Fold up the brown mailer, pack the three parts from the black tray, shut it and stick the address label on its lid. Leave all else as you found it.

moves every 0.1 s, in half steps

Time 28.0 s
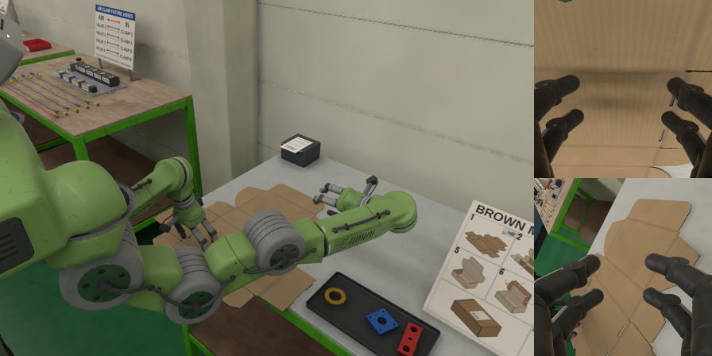C533 R542663465453545576571570504039t518472647i518528646m482527646r482472647e502627385 L450694463514598515426500568078t518547647i518453647m482453647r482547647e375662425

L499514502
L503528504
L503534506
L502532505501500498500
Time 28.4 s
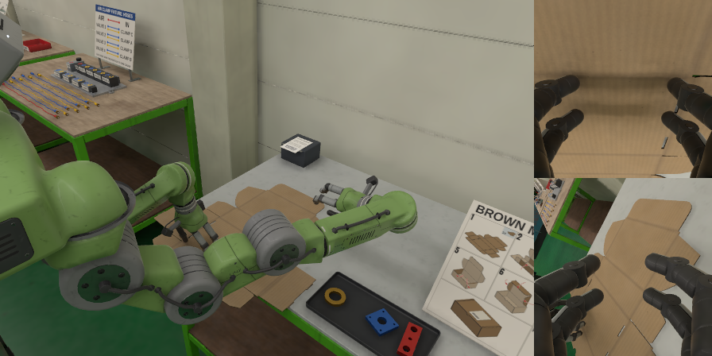C533 R542663465453545576571570504039t518472647i518528646m482527646r482472647e502627385 L451699463514598515426500567078t518547647i518453647m482453647r482547647e375664426

L498524499510500490500
L495518497521500482500
L494514494526500478500
L493516496528500474500i500499501
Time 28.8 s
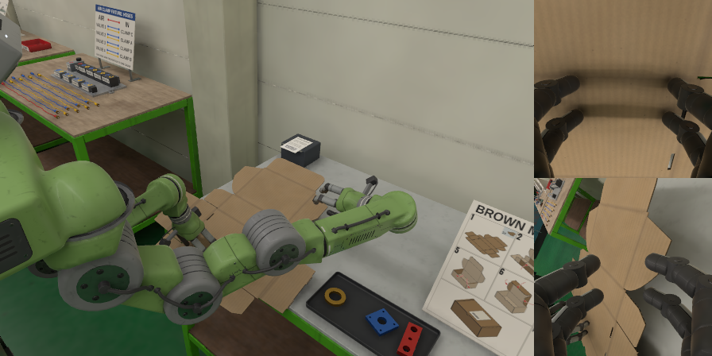C533 R541663465452545576571570504039t518472647i518528646m482527646r482472647e502627385 L451702463525593527426500568078t518547647i518453646m482453647r482548646e367670422

L493516496530500475500m500499500
R498500504t500503500i500498500m500498500r500503500 L495516497527500476500i500498501
R489500512t500505500i500495500m500496500r500505500e489520503 L496514500515500485500e464510491
R476498523t500505500r500505500 L498510504505500496500e488508498
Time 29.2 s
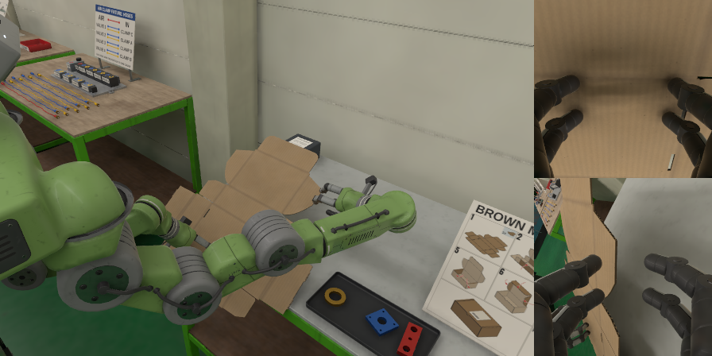C533 R541663466453545576571570504035t518475647i518526646m482526646r482474647e501629385 L451703463539581543426500568079t518547647i518453647m482452647r482548646e355674418

R463500534t500504500i500495500m500496500r500505500
R455500541t500503499i500497499m500497499r500504499 Lr500500501
R459500537t500508497i500490497m500489497r500511496
R469498527t500501500i500499500m500499500r500502500 Li500498501
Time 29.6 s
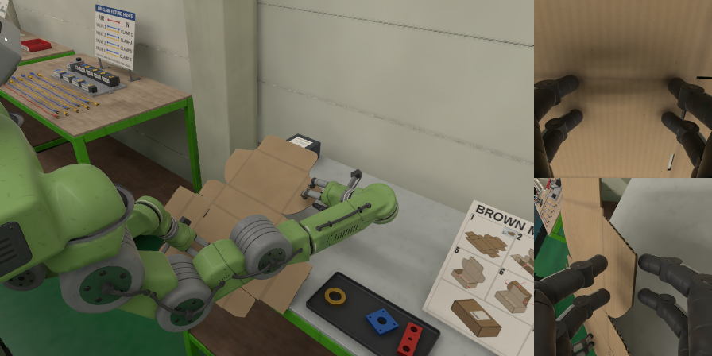C533 R532663473453545576572570503024t518480646i518521645m482521645r482481646e495633388 L450703463540581543426500568079t518547647i518452647m482452647r482547646e354675418

R483498514t500504499i500494499m500494499r500506499
Rt500496502i500503502m500504502r500495502 Lr500501501
R499502502
Rt500500501i500500501m500500501r500500501 Li500498500r500502501
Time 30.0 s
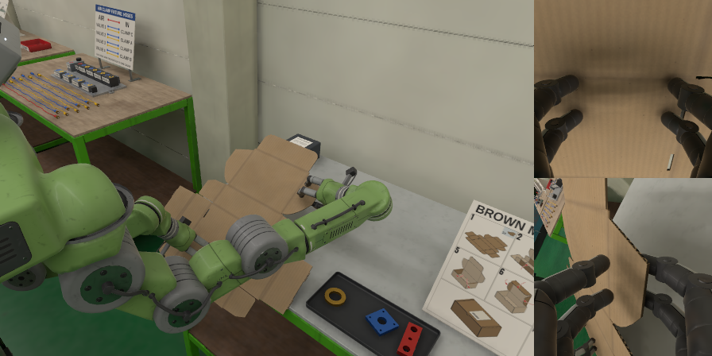C533 R530663475453545576571570504023t518480646i518519646m482520646r482481646e494633389 L450703463540581543426500568079t518547647i518452647m482452647r482547646e354675418

Rt500505500i500496500m500496500r500504500 L501510503i500498500
Ri500495500
Rt500505500i500495500m500496500r500505500
Rt500505500i500495500m500496500r500504500 L501510503500500500500
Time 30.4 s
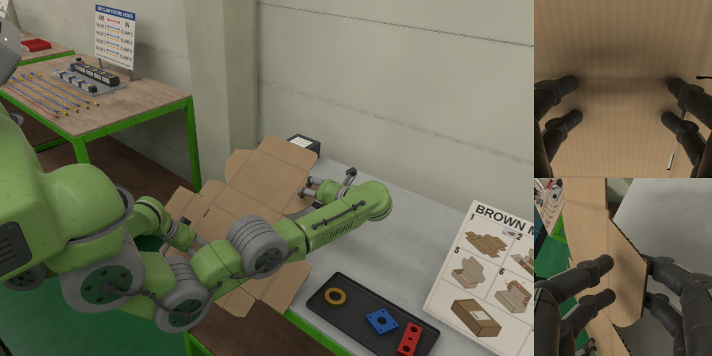C533 R530663475453545576571570504014t518485646i518516647m482516646r482485646e494633389 L450703463539581543426500567079t518547647i518453647m482452647r482547646e354675418

Ri500495500m500496500r500504500 Lr500502501
Rt500505500i500495500m500496500r500504500
Rt500505500i500495500m500496500r500504500
Rt500505500i500495500m500496500r500504500
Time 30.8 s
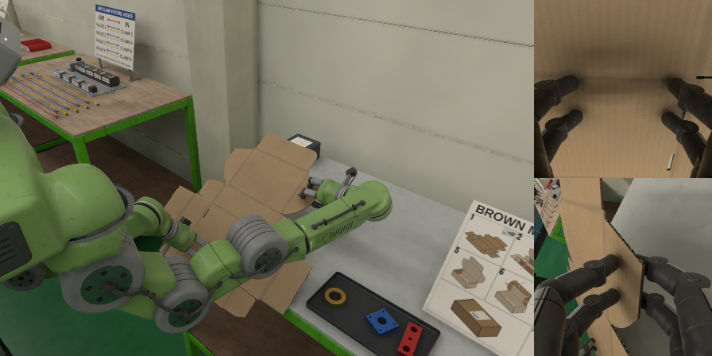C533 R530663475453545576571570504004t518491647i518511647m482512646r482490646e494633389 L450703463540581544426500567079t518547647i518453647m482452647r482547647e354675418

Rt500501500i500499500m500496500r500504500 Lr500503501
Rt500499500m500501500r500505500
Rt500504498i500492497m500495498r500504498
Rt500511496i500484493m500487494r500513494
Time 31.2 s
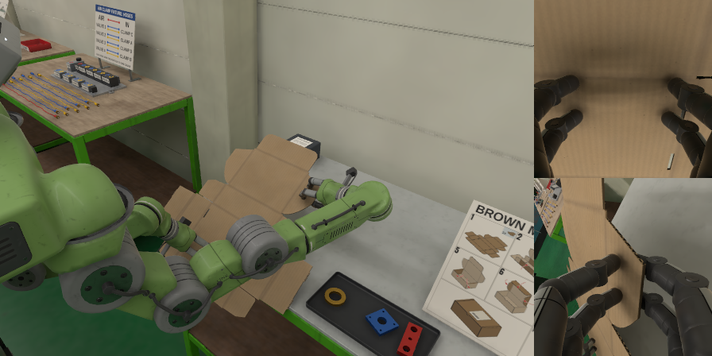C533 R530663475452545576571570504003t518492647i518511647m482511647r482492647e494633389 L450703463540581544426500567079t518547647i518453646m482452647r482547647e354675418

Rt500516492i500476487m500478489r500520488
Rt500516492i500476487m500478489r500522488
Rm500480489
Rt500514493
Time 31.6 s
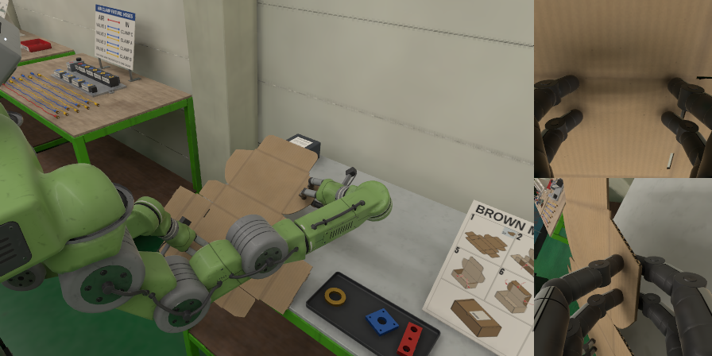C533 R530663475452544576571570504000t518494646i518509647m482508646r482493646e494633389 L450703463540581543426500567079t518547647i518453646m482452647r482547647e354675418

Rm500481490 Li500497500
hold
hold
Li500497501r500504500
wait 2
L500494500
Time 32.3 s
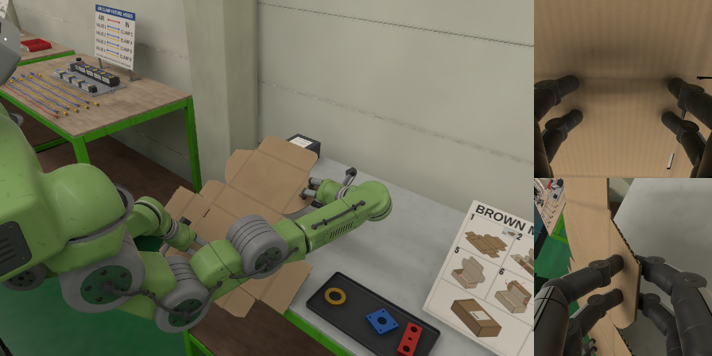C533 R530663475452544576571570504000t518494646i518509647m482508645r482493646e494633389 L450703463540581543426500568079t518547647i518453647m482452647r482547647e354675418

L502480501501500498500
L516466509505500496500r500500499
L525464516506500497500i500501500r500498500
L531466522506500494500i500502499
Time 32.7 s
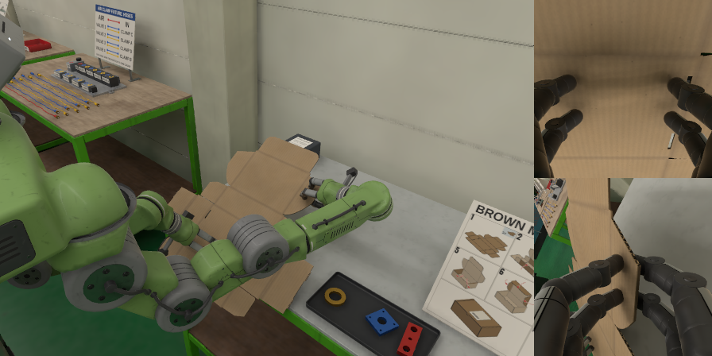C533 R531663476452545576571570504000t518495646i518509647m482508645r482493646e494633388 L454697465541579545426500568082t518547647i518450647m482452647r482549646e358675419

L531472522506500494500r500498500
L522490519
R496498498503500499500 L513508514
R495500497514496496500e502520496 L506514510e506500501
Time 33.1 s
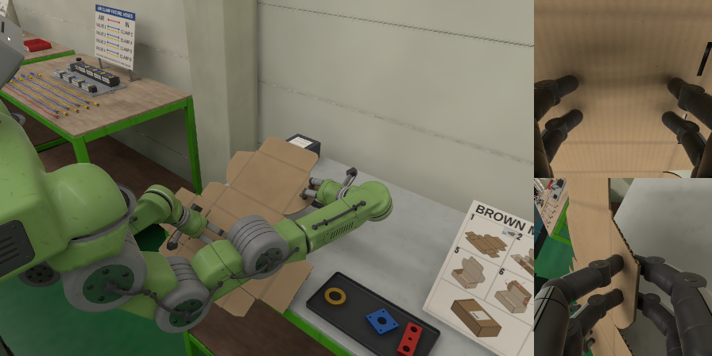C533 R531663476452544576571570504000t518495646i518509647m482508645r482493646e494634388 L459695469543577547426500568079t518547647i518452646m482452647r482548646e363675420

R494502494523490492500e502516496 L505512507e506506501
R493506492525488491500t500514492r500519490 L505514507i500501501
R491510491524490493500 L507518508
R489512492522490494500 L506520510
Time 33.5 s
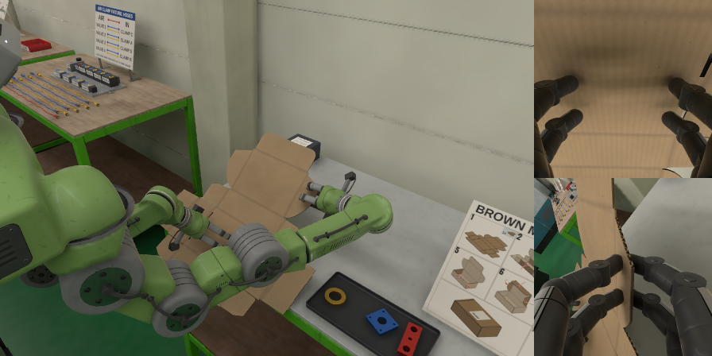C533 R529664474449533580574563521000t518494646i518508646m482508645r482494645e494638387 L460696470543577547427500568080t519548647i518453646m482452647r482548646e364675421

R487514491517490494500 L504522509
R487512491515492494500 L502522508
R487510491514494496500 L502522508
R487508491512494495500t500516492i500479490r500518490 L502522508t500498500
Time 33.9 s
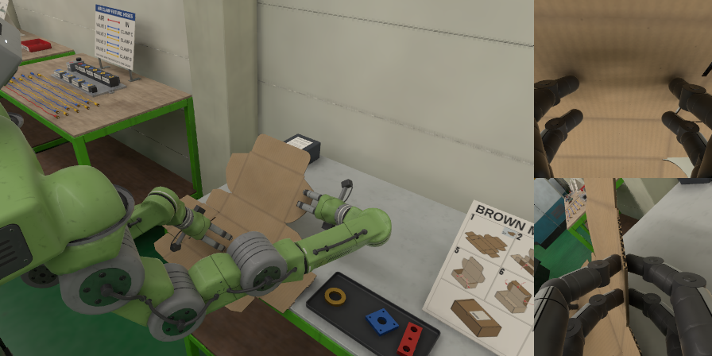C533 R527666471446526580576556533000t518494646i518507645m482508645r482495645e494642385 L461697470543577546427500568080t518549646i518453646m482452647r482548646e365676421

R487508491511492497500 L501524507
R489508492511492497500 L500524504i500500502
R489508492511494497500 L500524504
R483498486516488493500
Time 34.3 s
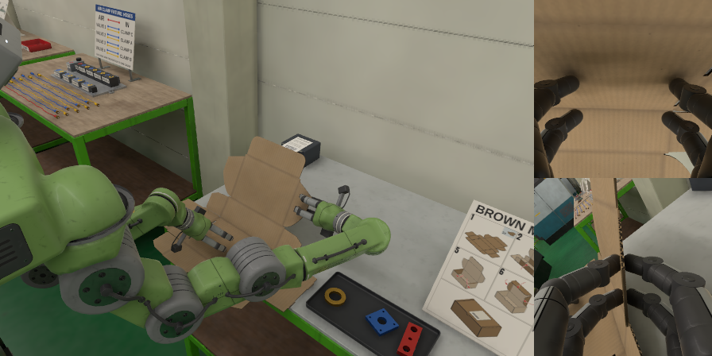C533 R525668469443520580576551541000t518493646i518506646m482508645r482495645e493644384 L461698471544577546427501568080t518549646i518453646m482452647r482548646e365676421

R479488479525482488500 L498520504502498501500t500497501i500499502
R479488477527480488500
R479490477527480488500
R473490474528482483500
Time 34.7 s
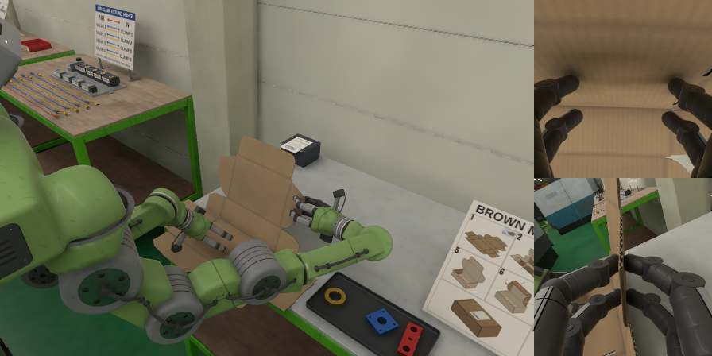C533 R520666464434511575573533559000t518493646i518506646m482508645r482494645e494645383 L461698471544577546426501568080t518548647i518452647m482452647r482548646e365676421

R471490470527484480500
R467492468525486479500 L499522502505500498500
R467496468526488478500i500481490 L497520501509500496500t501497500
R465498467527490476500 L497522501510500494500
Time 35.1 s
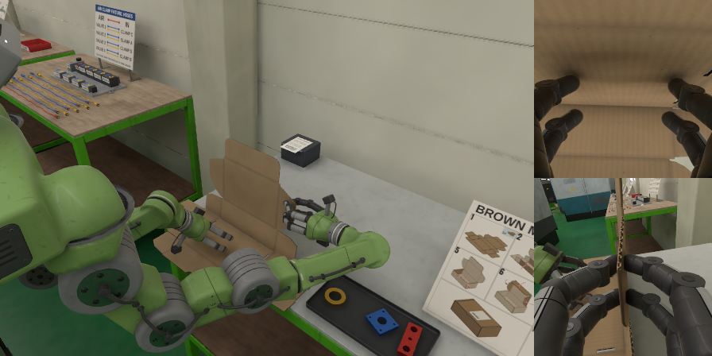C533 R514664457429508570571508570000t518493646i518507646m482508645r482494646e490648380 L461698471546575548426501568080t518548647i518453647m482452647r482548646e363676420

R464502466526492478500 L497522501510498494500
R463504464526494478500 L497522501510498494500i500499501
R463508464527498476500 L497522501510500494500
R463512464527502476500 L497522501510500494500
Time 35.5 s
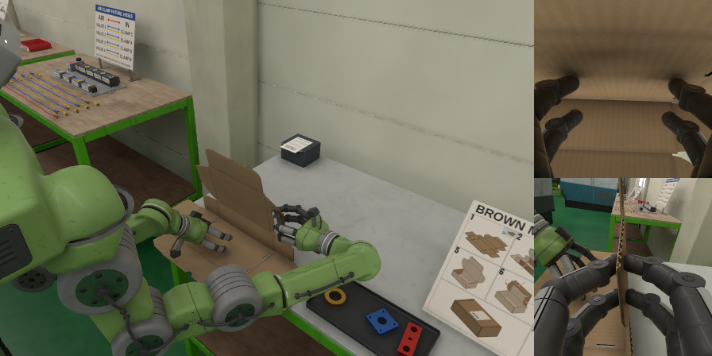C533 R506664448429507570568481571000t518493646i518506645m482508645r482494646e481655374 L461698470550568553426501568080t518548646i518453647m482452647r482548646e358678419

R463516464527502476500 L497522501510500494500t501496500
R462520465529502477500 L497522501510500494500
R464522466528502479500 L497522501510498494500i500498500
R465526467528504479500t500517490i500482491 L497522501510498494500t501496501
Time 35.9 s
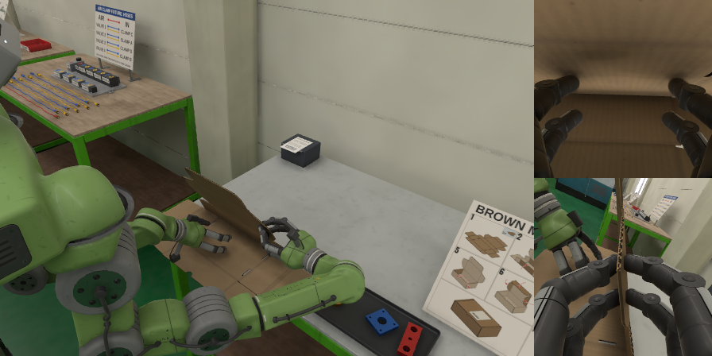C533 R499669440432504573564455562000t518493646i518506645m482508645r482494646e470662367 L461698470554561558426501567080t518548646i518453647m482452647r482548646e354679418

R465530469529504480500 L497520501510500494500
R466534470529504480500 L499520502509500496500t501496501
R469538474529504480500 L498520504506500497500
R472540476529504480500 Li500499501
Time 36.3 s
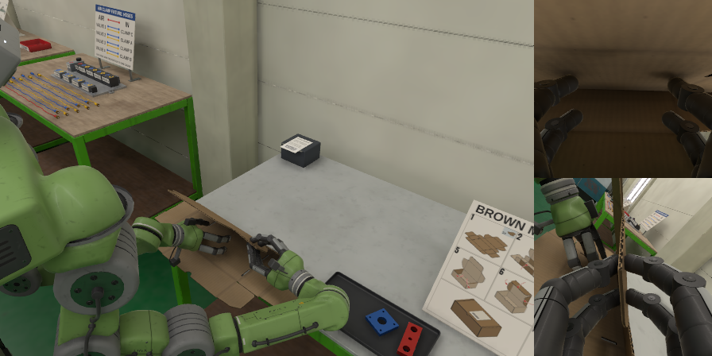C533 R492675433436498577557432546000t518494646i518507645m482508645r482494646e460668362 L460698470557555562426500567080t518547647i518452646m482452647r482548646e351680418

R475542479528504481500
R483528489517502489500 L501520503t501497500i500500501
R496508500504500497500
R508484514486496508500
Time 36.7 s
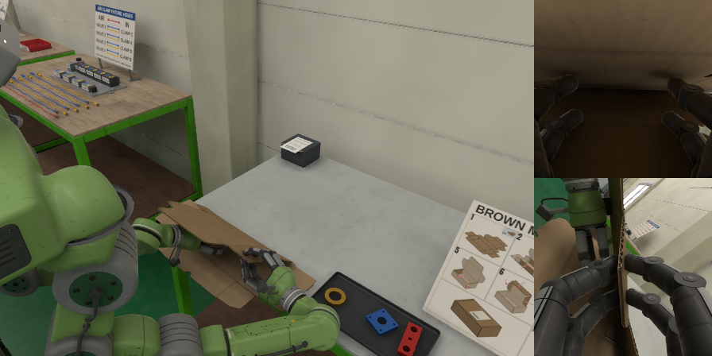C533 R489680429437493577551422535000t518494646i518507645m482508645r482494646e456671360 L460698470557554562426500568080t518547647i518452646m482452647r482548646e351680418

R518468526474494518500 Li500500501
R523462533468494521500
R526462535468496521500
R529466539470496522500 Li500500501
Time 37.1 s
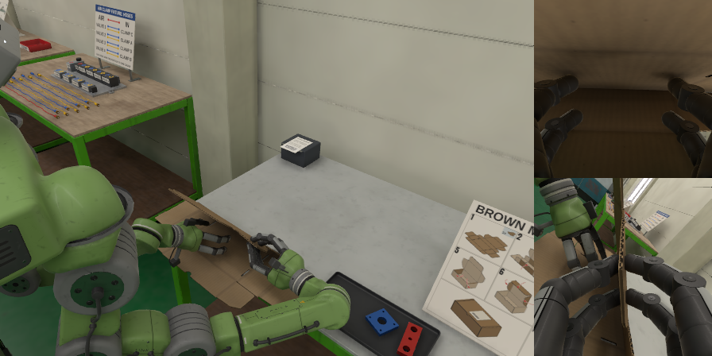C533 R493674434435499576558435549000t518494646i518507645m482507645r482494646e462667363 L460698470557554562426501568080t518548647i518452646m482452647r482548646e351680418

R531468540470494522500
R532472541469494524500
R531476542469494524500
R533480543469496524500
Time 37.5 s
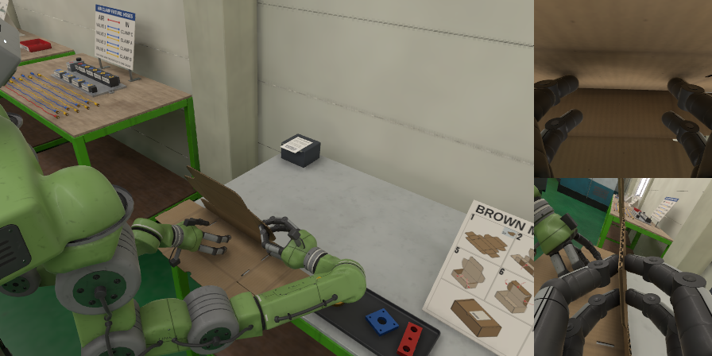C533 R501667442430504572565461565000t518494646i518507645m482507645r482494646e473660369 L460698470557554562426501568080t518548647i518452646m482452647r482548646e351680418

R535484544469498524500 Lt502497499
R534488546470498525500
R534492546470498525500t500517490i500482492m500482492 Li500501501
R533494543471500523500 Lt501496500
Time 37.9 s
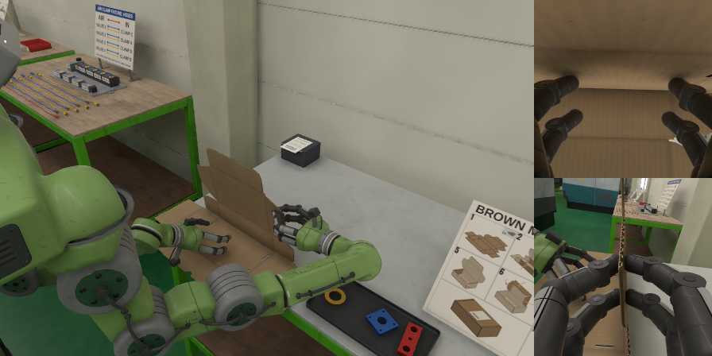C533 R507664449428506569567484572000t518494646i518507645m482507645r482494646e484652376 L461698470557554562426501568080t519548646i518452646m482452647r482548646e351680418

R531498542471504523500
R531502540470510525500
R527504538471512523500t500513493i500486494m500486494r500514493 Lt501496501
R523506533476510519500t500505498i500495498m500495498r500505498
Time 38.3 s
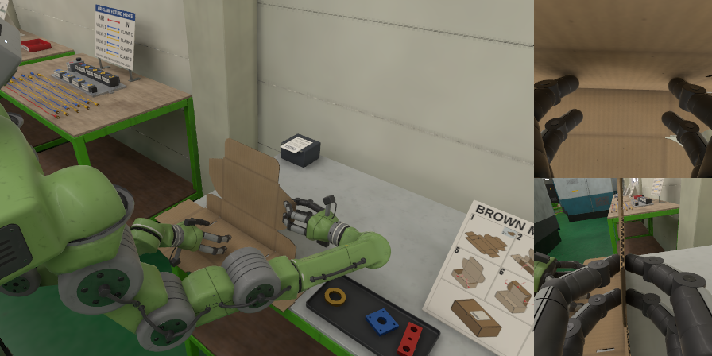C533 R515664457429507570570511571000t518494646i518507646m482508645r482494646e492647381 L461698470557554562426501568080t519548646i518452646m482452647r482548646e351680418

R519506528480508516500t500499500i500501500m500501500r500499500
R517508528479510513500t500499500i500501500r500499500
R516508525479512513500t500498500i500502500m500501500r500498500 Lt501495500
R516508525477514513500t500498500i500502500m500502500r500498500
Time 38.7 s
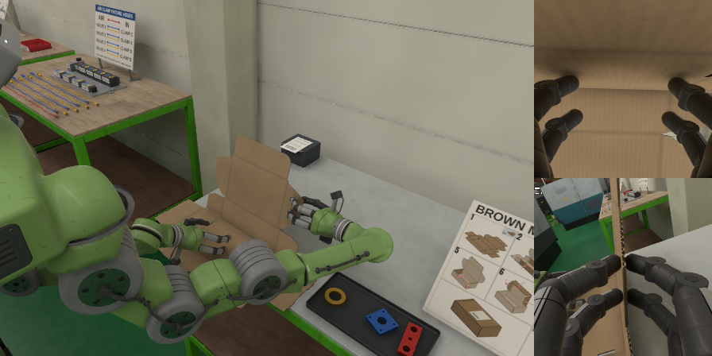C533 R520665463433510573572531562001t518492646i518509646m482510646r482492646e494645383 L461698470557554562426500567080t519548647i518452647m482452647r482548646e351680418

R517508523477516513500t500494500i500506500m500506500r500493500 Li500501501
R515508522475518512500t500488500i500511500m500513500r500488500
R514508519476516510500
R509506512485510506500m500508501r500492501 Lt501496501
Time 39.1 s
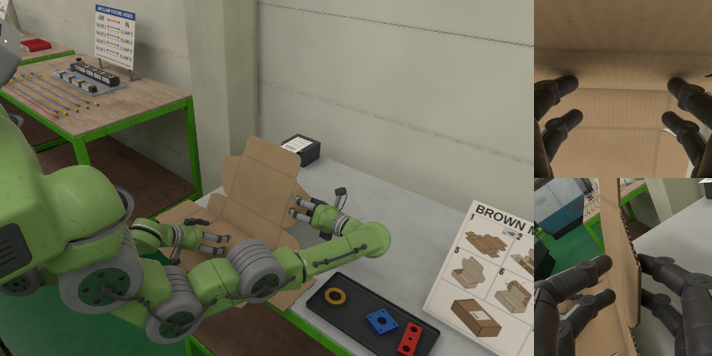C533 R523667468440518578575547547020t518481646i518518646m482520646r482483646e493644384 L460698470557554562426501567080t519547646i518452647m482452647r482548646e351680418

Rm500502501
R501500503m500499501
hold
R502500501t500497500i500504500m500502500r500496500 Li500502501
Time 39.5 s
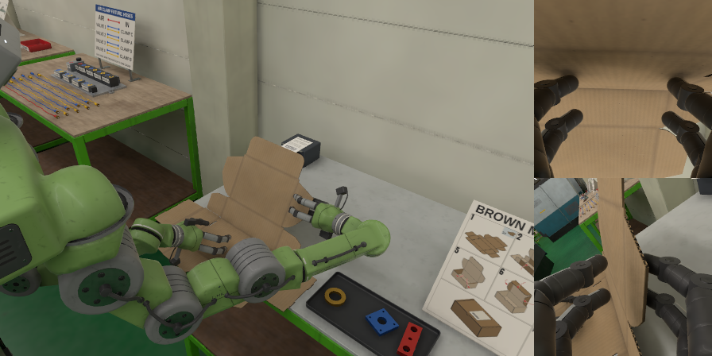C533 R524668468441519579575548545026t518479646i518521646m482521647r482479647e493644384 L460698470557554562426500567080t518547647i518452647m482452647r482548646e351680418

R512500491500502500500t500493501i500507501m500506500r500493500e504506493
R523500479498504499500e508514489 L500518504498500504500e500506500
R536500467498504499500t500496500e514516483 L502506505490500510500e518492501
R543498460499504497500i500502500e520508481 L503492506481500517500t501497500
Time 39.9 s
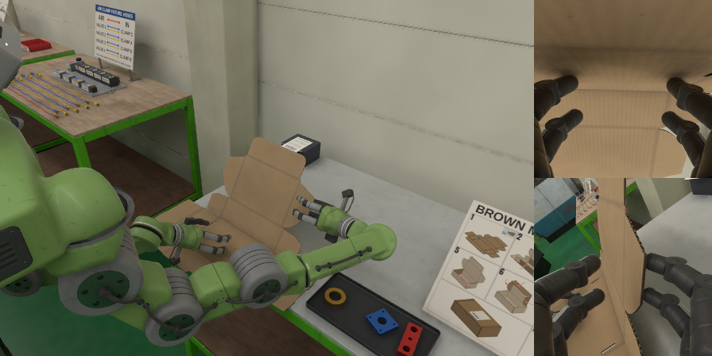C533 R528667464443520580577548543038t518472647i518527647m482527647r482473647e495647382 L461698470555558560426500567079t519546647i518451647m482452647r482548646e353679418

R539498462499504497500e519498483 L503478506480500519500e525488505
R527498472498504499500 L503468504482500515500t500500499i500501500e551490512
R511496483 L500476500487500511500t499503499i500499499e538494510
R501496494 Le518494505
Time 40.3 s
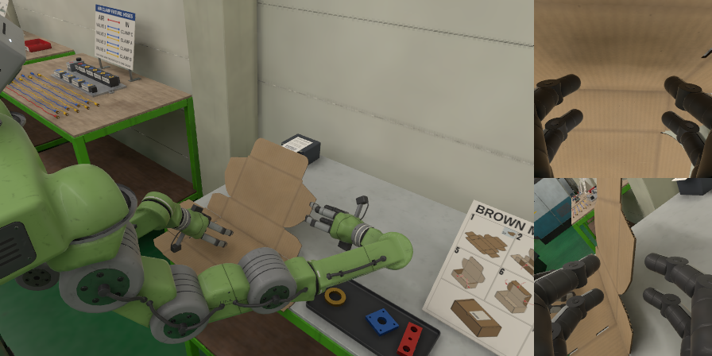C533 R535667458445521581578548540039t518472647i518528647m482527647r482472647e498646379 L462694471548571552426500567076t519545647i518453647m482452647r482548646e362677420

hold
hold
hold
hold
R496496498 L498496499
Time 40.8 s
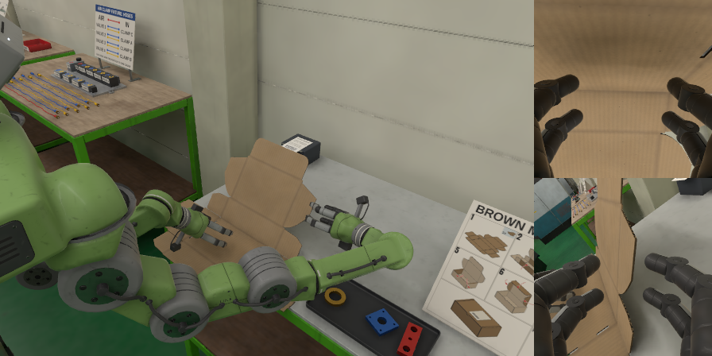C533 R535667458445521581578548540039t518472647i518528647m482527647r482472647e498645379 L461694471547571552426500567079t518547646i518452647m482452647r482548646e362676420

R496484500e498490499 L497486501e500484500
R496468500e500472500 L496470500e500468500
R497454501e502456501 L496456500e500456500
R496448498e500450500 L496448498e502452501
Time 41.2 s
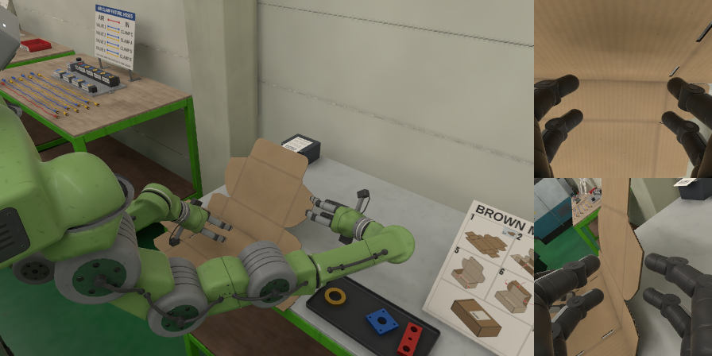C533 R535661458445521581578548540039t518472647i518528647m482527647r482472647e498640378 L461688471547571552426500567079t518547646i518452647m482452647r482548646e362670420

R496440498e500448500 L498440499e506450501
R498444499e500450500 L498446499e504452500
R497450501e502452501 L497452501e502454501
R497456501e500454500 L497456501e500456500
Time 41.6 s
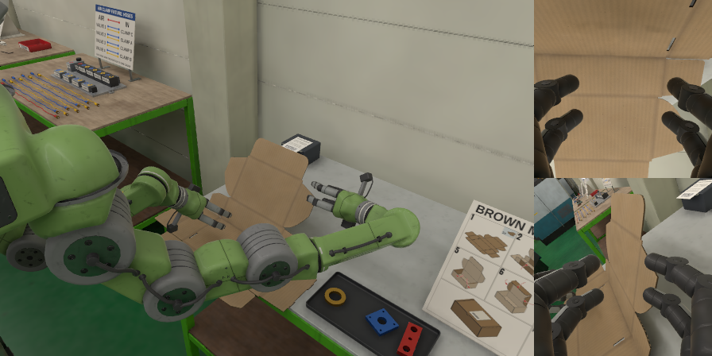C533 R535651458445521581578548540039t518472647i518528647m482527647r482472647e498630378 L461677471547571552426500567079t518547646i518452647m482452647r482548646e362660420

R496456500e500456500 L498456499e502456501
R496456498e500456500 L498458499e502456501
R496462498e502458501 L497462501e500458500
R497474501e502466501 L497474501e498466499
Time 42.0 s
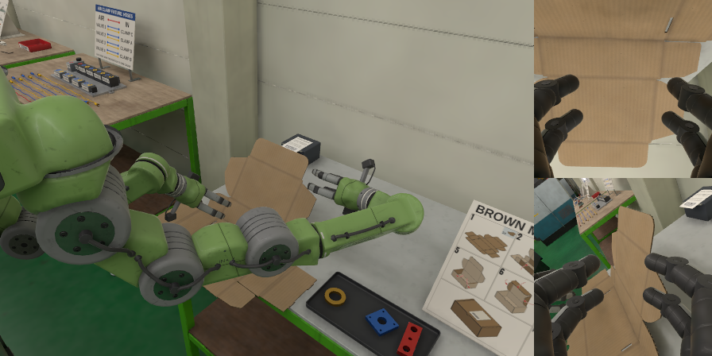C533 R535641458445521581578548540039t518472647i518528647m482527647r482472647e498620378 L461667471547571552426500567079t518547646i518452647m482452647r482548646e362650420

R497488501e502482501
hold
hold
hold
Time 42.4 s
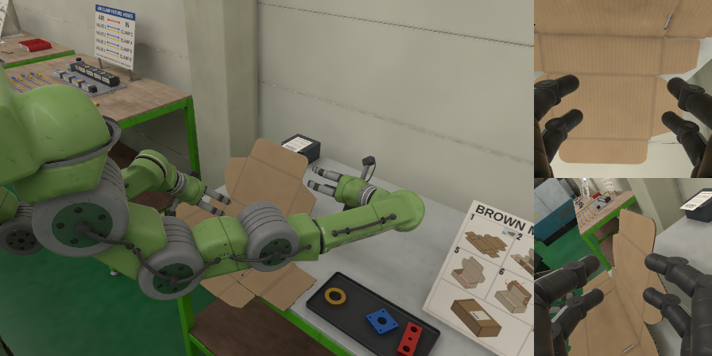C533 R535640458445521581578548540039t518472647i518528647m482527647r482472647e498618379 L461666471547571552426500567079t518547646i518452647m482452647r482548646e362648420

hold
R491504491501484469500t500497500i500503500m500503500r500497500 L503518506487500511500
R488512484503468440500t500493500i500507500m500507500r500493500 L511540517472500526500
R486516483504460431500t500494500 L520562527458500539500
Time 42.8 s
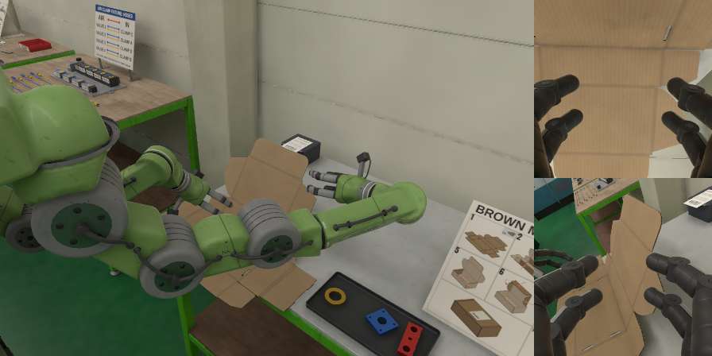C533 R534641456442532575581530550044t518469647i518530647m482530647r482470647e499616380 L462671473540580544426500567079t518547646i518452647m482452647r482548646e368647422

R483518486504460434500 L526576532447500546500
R479516484505460437500 L523576533446500548500
R477516483503460440500 L518572530450500545500
R471514482503456440500 L510568519465500531500
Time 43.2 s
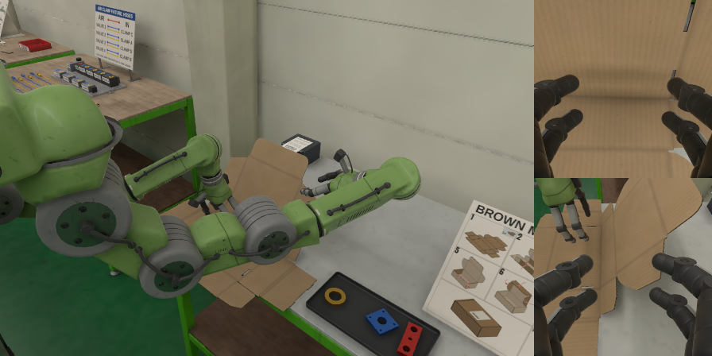C533 R531646452444558559568491573052t518466647i518534647m482534647r482466647e496617382 L467688478508599510426499567079t518547646i518452647m482452647r482548646e394637437

R467514482504452438500 L502564508484500512500
R460516481504450438500 L497558501
R457516479504450438500 L495548497
R454518479502448439500 L496538498
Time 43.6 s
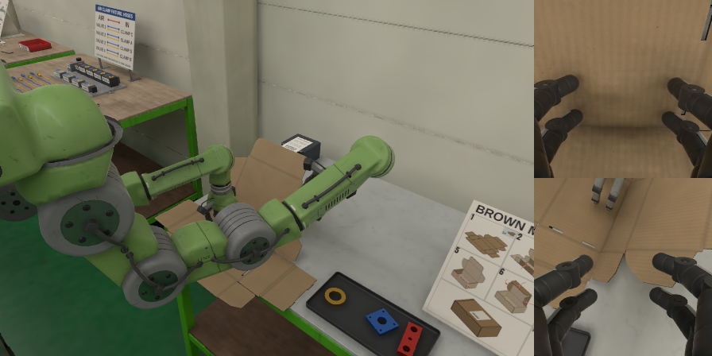C533 R525650448456577546533467588052t518466647i518534647m482534647r482466647e486623383 L468700480502600502426500567079t518547646i518452647m482452647r482548646e399638440

R452522480499446440500 L498534499
R449524481496446441500 L496534500
R448526483495446443500 L496534500t500500501
R445528484492446443500 Li500499502
